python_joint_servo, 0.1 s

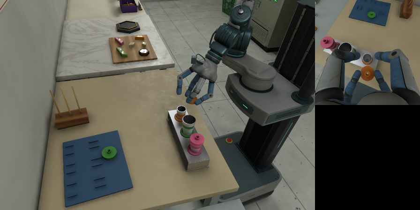R joints 77 -123 -1 129 19 20 155, 450 59 155, 56 15 -82, -38 -83 -40, 62, tips 0 -40 157, 40 0 157, 0 41 157, -41 0 157. Torso joints 581. Base. Camera 816 672 735, -27 -70 -67, -94 34 2
arm.servo_j([1.339, -2.150, -0.016, 2.255, 0.328, 0.348, 2.708])
arm.gripper.move(0.062)
arm.move_thumb(0.000, -0.040, 0.157)
arm.move_index(0.040, 0.000, 0.157)
arm.move_middle(0.000, 0.041, 0.157)
arm.move_ring(-0.041, 0.000, 0.157)
torso.move(0.581)
base.move(0.000, 0.000, 0.000)

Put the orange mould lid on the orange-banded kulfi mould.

arm.servo_j([1.325, -2.130, 0.041, 2.259, 0.346, 0.217, 2.718])
arm.gripper.move(0.058)
arm.move_middle(0.000, 0.037, 0.157)
arm.move_ring(-0.037, 0.000, 0.156)
